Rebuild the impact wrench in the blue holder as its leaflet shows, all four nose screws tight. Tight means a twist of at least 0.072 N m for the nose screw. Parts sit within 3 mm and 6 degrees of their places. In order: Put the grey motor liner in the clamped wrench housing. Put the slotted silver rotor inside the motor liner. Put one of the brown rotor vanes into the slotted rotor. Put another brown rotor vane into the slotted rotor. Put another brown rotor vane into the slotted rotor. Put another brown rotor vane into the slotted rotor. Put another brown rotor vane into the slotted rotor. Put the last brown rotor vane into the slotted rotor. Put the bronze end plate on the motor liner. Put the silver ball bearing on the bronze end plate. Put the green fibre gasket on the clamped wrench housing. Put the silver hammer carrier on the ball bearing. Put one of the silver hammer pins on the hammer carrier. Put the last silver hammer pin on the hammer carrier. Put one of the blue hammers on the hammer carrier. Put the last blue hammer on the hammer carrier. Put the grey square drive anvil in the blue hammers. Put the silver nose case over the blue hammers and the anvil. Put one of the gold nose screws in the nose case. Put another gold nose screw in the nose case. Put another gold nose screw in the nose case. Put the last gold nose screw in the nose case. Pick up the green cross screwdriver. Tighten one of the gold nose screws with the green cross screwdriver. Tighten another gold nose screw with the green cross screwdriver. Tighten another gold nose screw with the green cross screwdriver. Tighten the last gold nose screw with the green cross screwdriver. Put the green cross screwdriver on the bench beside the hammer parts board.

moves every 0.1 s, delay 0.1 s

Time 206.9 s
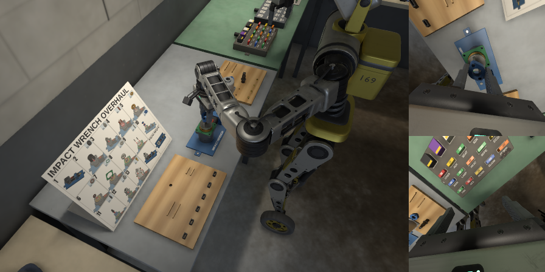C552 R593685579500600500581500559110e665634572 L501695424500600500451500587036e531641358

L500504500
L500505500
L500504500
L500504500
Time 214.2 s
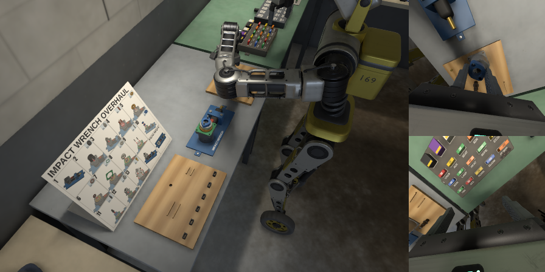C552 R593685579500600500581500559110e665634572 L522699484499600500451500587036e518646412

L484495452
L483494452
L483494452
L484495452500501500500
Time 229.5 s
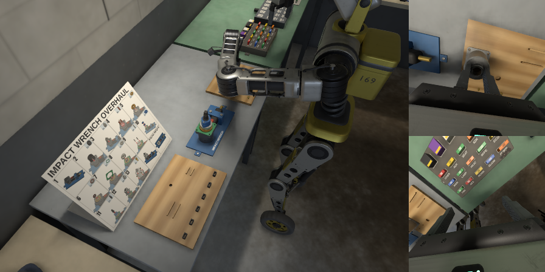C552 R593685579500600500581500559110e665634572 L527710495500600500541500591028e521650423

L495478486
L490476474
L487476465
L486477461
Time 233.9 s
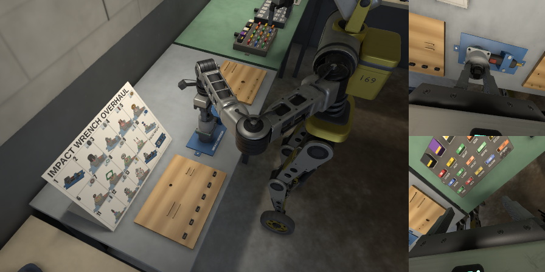C552 R593685579500600500581500559110e665634572 L501694424500600499541501591028e530639358

hold
hold
L500494500
L500484500
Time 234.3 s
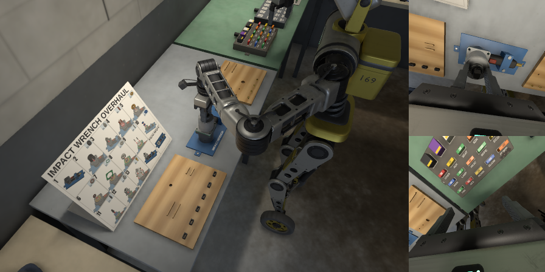C552 R593685579500600500581500559110e665634572 L501694424499600499541501591035e530638358

L506477507
L516476518
L526482529
L532492536500500499500
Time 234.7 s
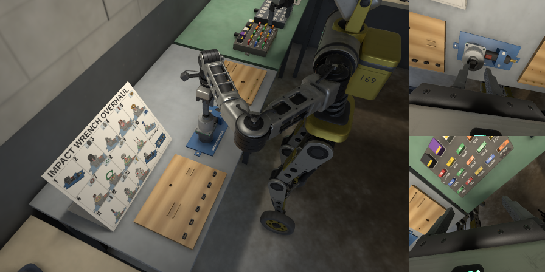C552 R593685579500600500581500559110e665634572 L506684429499600499541501591035e527636362

L534498540
L535500540e483498535
L536501540501500500485
L536500540
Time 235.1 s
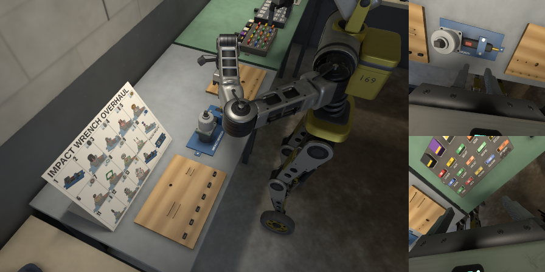C552 R593685579500600500581500559110e665634572 L521683446499600499541501591035e520636377

L536500540
L535500540
L535500540
L535500540
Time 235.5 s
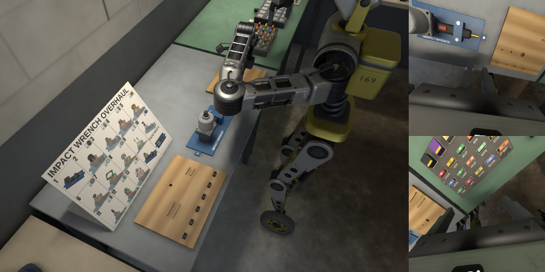C552 R593685579500600500581500559110e665634572 L537683464499600500541501591020e516637399

L533507537
L528520531
L519535521
L508546510
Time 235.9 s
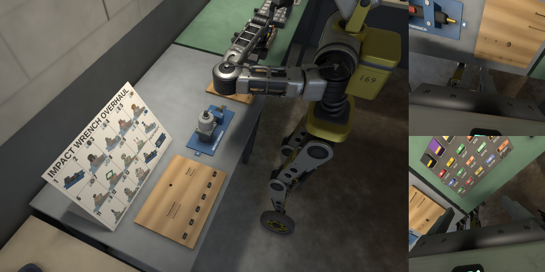C552 R593685579500600500581500559110e665634572 L551689479499600500541501591020e518641417

L501551502
L500551499
L500543499
L500531500
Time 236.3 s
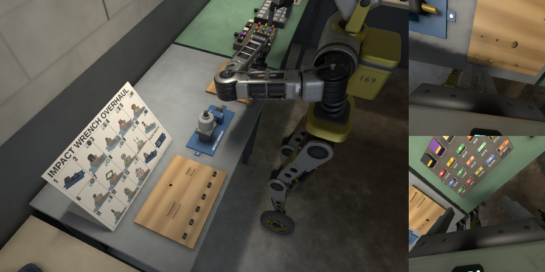C552 R593685579500600500581500559110e665634572 L552711480500600500541500591020e520652416

L499519500
L500508500
hold
hold
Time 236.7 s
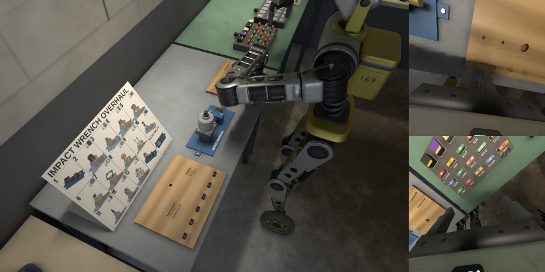C552 R593685579500600500581500559110e665634572 L552718481499600500541500591020e521655416

L500506500500500499497
L499513500
L499516500
L500513500
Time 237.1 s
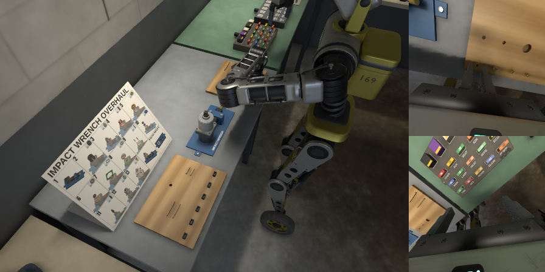C552 R593685579500600500581500559110e665634572 L552722481500600500541500591017e521657416

L500507500
hold
hold
L500500500500500500483
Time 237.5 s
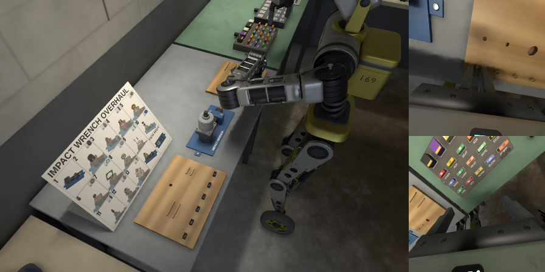C552 R593685579500600500581500559110e665634572 L552725481500600500541500591017e522658416

hold
hold
hold
L500499500
L500493500
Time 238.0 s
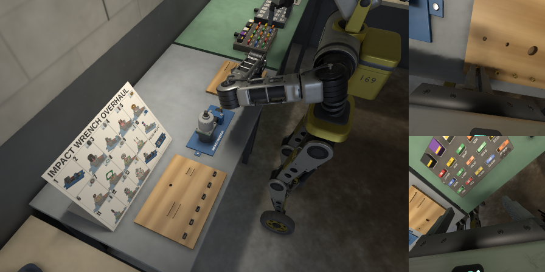C552 R593685579500600500581500559110e665634572 L552725481500600500541500591008e522658416

L500485500
L500476500
L500468500
L500459500
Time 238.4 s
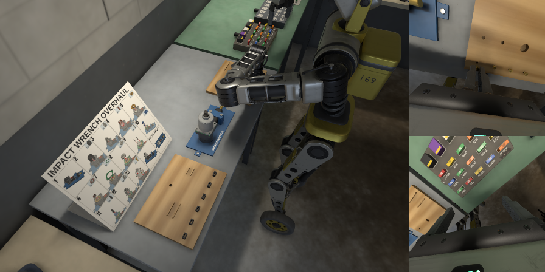C552 R593685579500600500581500559110e665634572 L552715481500600500541500591008e520653416

L500451499
L498449496
L494453491499498500500
L483471478499493500500
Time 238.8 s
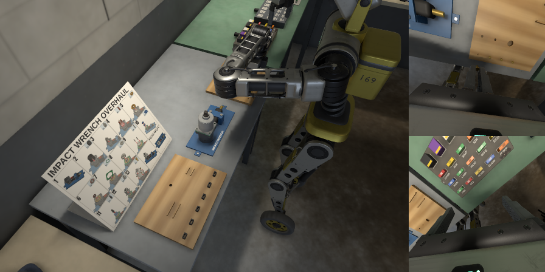C552 R593685579500600500581500559110e665634572 L551693479500600500539500592008e517642414

L473490465500490500500
L468499458500488500500
L468500457500488500500
L468500458499488500500
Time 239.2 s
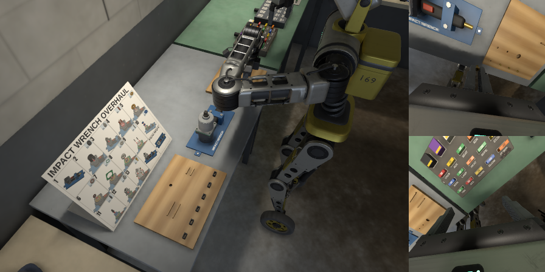C552 R593685579500600500581500559110e665634572 L539690464500600501525499597008e516640398

L468501458499488500500
L468501457500488500500
L468500457500488500500
L469500458499488500500
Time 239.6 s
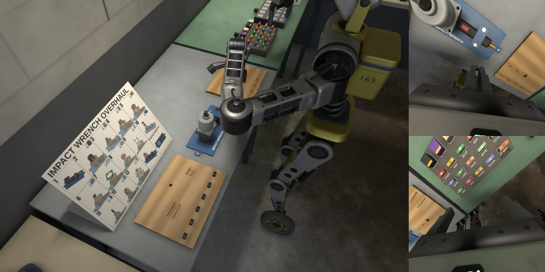C552 R593685579500600500581500559110e665634572 L523690442500600501505499600008e523639370

L470501460499489500500
L475506468500491501500
L482513477500494501500
L491520488499497500500
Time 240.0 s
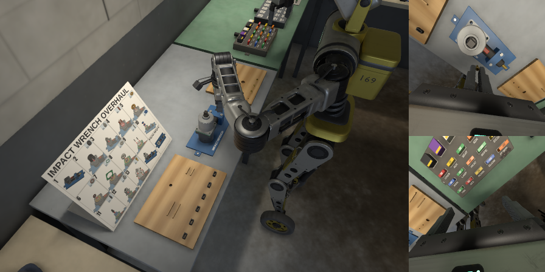C552 R593685579500600500581500559110e665634572 L512693428500600500491500600008e530639358

L497524497e501504499
L499524500
L500519500
L501511500
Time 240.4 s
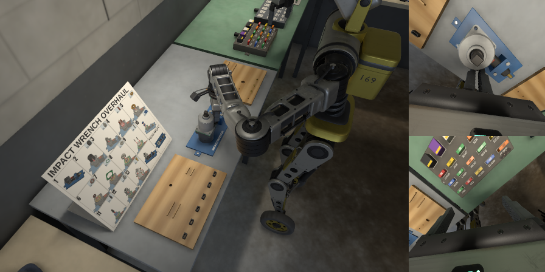C552 R593685579500600500581500559110e665634572 L511703427500600500490500600008e531641358

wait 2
L500500500
hold
L500500500501499500500
L500501500503500500500
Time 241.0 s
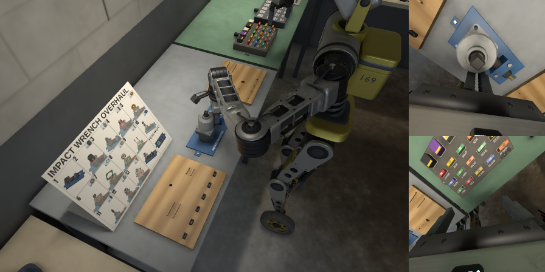C552 R593685579500600500581500559110e665634572 L511704427500600500490500600008e531642358

L500501500504500501500
L500501500504500501500
L500501501504500500500
L500501501503500500500
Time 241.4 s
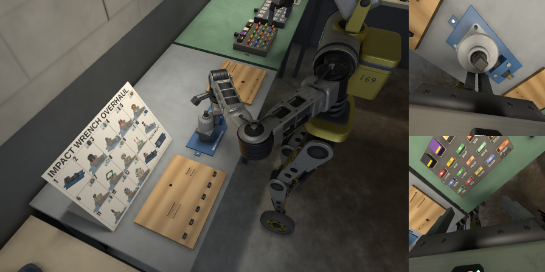C552 R593685579500600500581500559110e665634572 L511704427499600506490494599008e533642355

L500503500
L500506500
L500507500
L500506500
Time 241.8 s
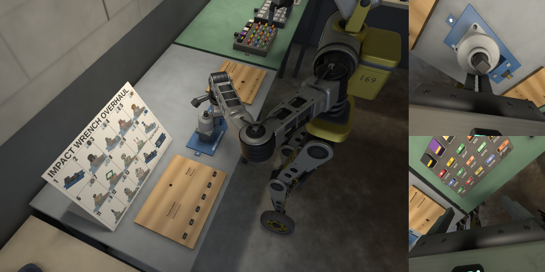C552 R593685579500600500581500559110e665634572 L511706427499600507490492599008e533642355

hold
hold
L500502500500500500514
L500502500500500500506
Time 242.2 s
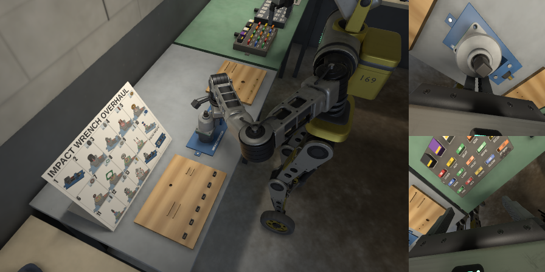C552 R593685579500600500581500559110e665633572 L511707427499600507490492599008e533642355

hold
hold
L500498500
L500489500
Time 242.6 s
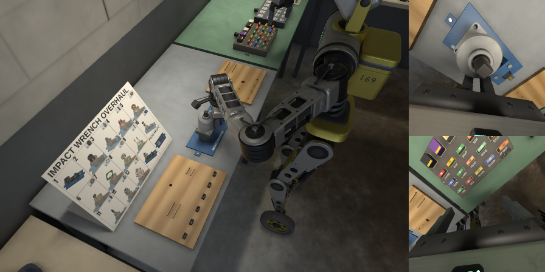C552 R593685579500600500581500559110e665634572 L512707427499600507490493599014e533642355

L500478501
L504467506
L509461513
L518472526499500500500
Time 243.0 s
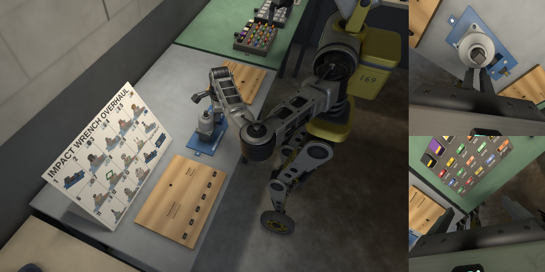C552 R593685579500600500581500559110e665634572 L513696429499600508490492599014e532639356

L527488537498500499500e478499531
L530498543e476500540
L530500544499500500506
L531500544499500500500
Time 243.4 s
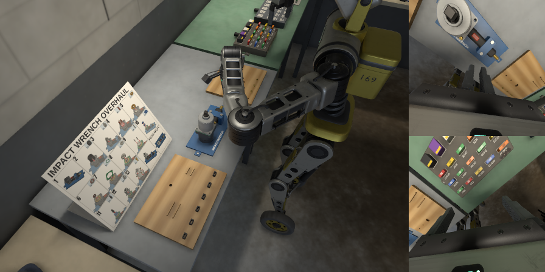C552 R593685579500600500581500559110e665633572 L524691446499600506490494599014e522639373

L531500544498500500500
L530500544
L530500544499500499500
L530500543499500499500
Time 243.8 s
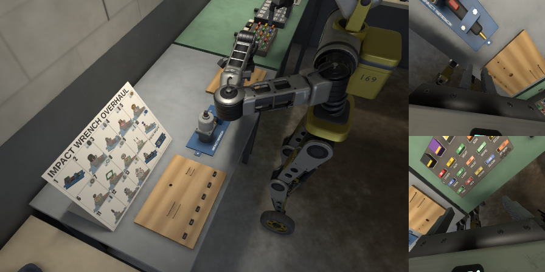C552 R593685579500600500581500559110e665633572 L536691463499600503490497599020e517641392

L531501543499500500500
L531502543499500500500e507498557
L529506541
L521522531500500500500
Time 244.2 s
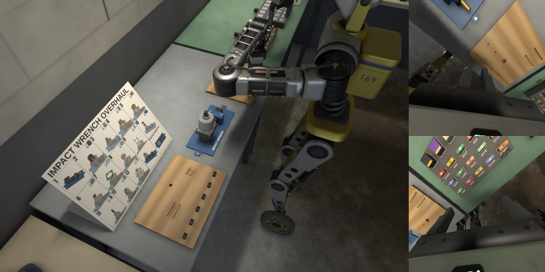C552 R593685579500600500581500559110e665634572 L552692484500600500490500599020e519641423

L513539519
L505548508
L501548501
L500538499
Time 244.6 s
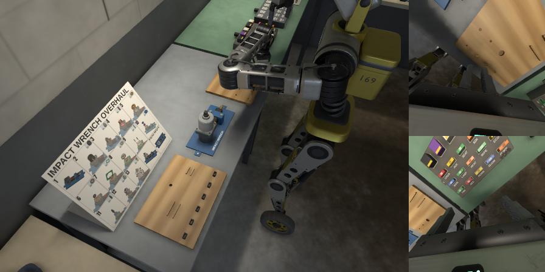C552 R593685579500600500581500559110e665634572 L557709492500600500489500599020e523651428

L500526500
L500513500
hold
hold
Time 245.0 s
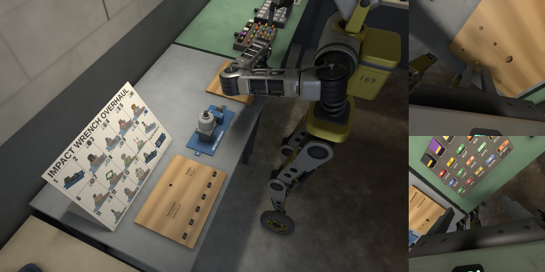C552 R593685579500600500581500559110e665634572 L557718492500600500490500599020e524654428

hold
L499507500500500500497
L499514500
L500516500
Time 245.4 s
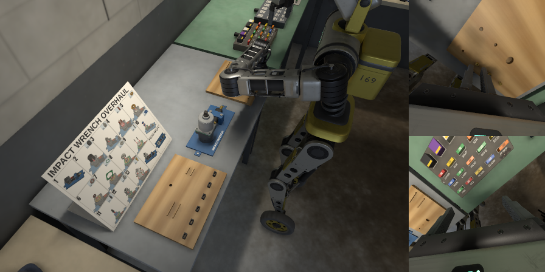C552 R593685579500600500581500559110e665634572 L557721492500600500490500599017e524656428

L500513500
L500508499
hold
hold
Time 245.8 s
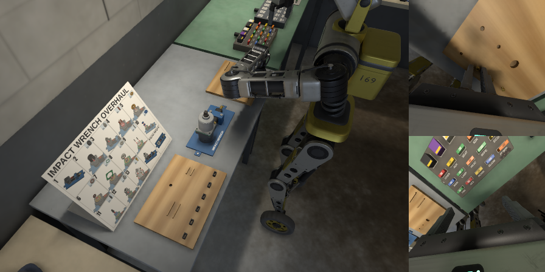C552 R593685579500600500581500559110e665634572 L557725491500600500490500599017e525658428

L500500501500500500483
hold
L500500500
hold
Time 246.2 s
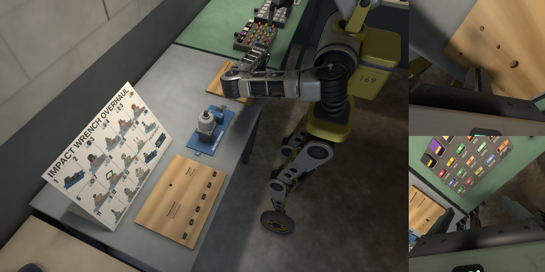C552 R593685579500600500581500559110e665634572 L557725491500600500490500599008e525658428

L500499500
L500493500
L500485500
L500475500
L500468500
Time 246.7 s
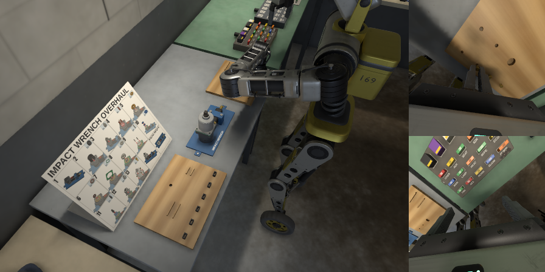C552 R593685579500600500581500559110e665634572 L557718491500600500490500599008e524654428

L500458500
L499451499
L497449497499498500500
L494454494499495500500
